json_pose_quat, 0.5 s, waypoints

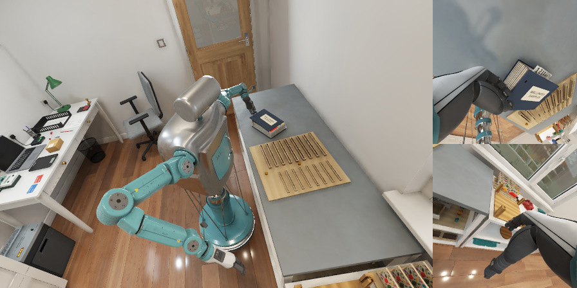R 323 -467 163, 0 0 -100, 100 0 0, 96, tips 15 -12 123, 21 106 124, 4 106 125. L 134 624 100, 66 -75 -4, 3 -2 100, 13, tips 15 -33 124, 22 -61 125, 4 -61 125. Base. Camera 549 -661 1076, -40 61 -68, 91 37 -20
{"right": {"position": [0.323, -0.467, 0.163], "rotation": [0.000, -0.707, -0.707, -0.001], "gripper": 0.096, "thumb": [0.015, -0.012, 0.123], "index": [0.021, 0.106, 0.124], "middle": [0.004, 0.106, 0.125]}, "left": {"position": [0.134, 0.624, 0.100], "rotation": [0.651, 0.673, 0.255, 0.241], "gripper": 0.013, "thumb": [0.015, -0.033, 0.124], "index": [0.022, -0.061, 0.125], "middle": [0.004, -0.061, 0.125]}, "base": [0.000, 0.000, 0.000]}

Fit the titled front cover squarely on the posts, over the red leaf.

{"left": {"position": [0.150, 0.614, 0.099], "rotation": [0.650, 0.674, 0.255, 0.241], "thumb": [0.015, -0.033, 0.125], "index": [0.020, -0.060, 0.125]}}
